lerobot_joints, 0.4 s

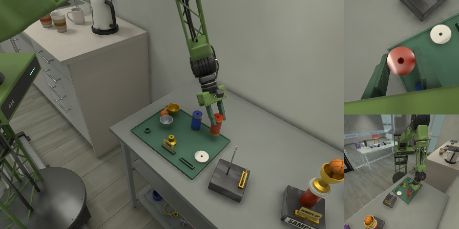R joints -4 57 104 -85 32 -34, 925 -60 117, 28 -51 -81, -88 -48 0, 43. Torso joints 816. Base. Camera 643 -708 766, 10 73 -67, 99 -10 4
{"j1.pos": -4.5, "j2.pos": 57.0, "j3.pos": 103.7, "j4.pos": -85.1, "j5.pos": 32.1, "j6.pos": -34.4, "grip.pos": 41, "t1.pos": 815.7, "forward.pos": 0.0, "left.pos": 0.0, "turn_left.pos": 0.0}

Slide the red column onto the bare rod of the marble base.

{"j1.pos": 0.5, "j2.pos": 50.7, "j3.pos": 108.7, "j4.pos": -94.1, "j5.pos": 28.1, "j6.pos": -36.9, "grip.pos": 32, "t1.pos": 815.6, "forward.pos": 0.2, "left.pos": -0.1, "turn_left.pos": 0.0}
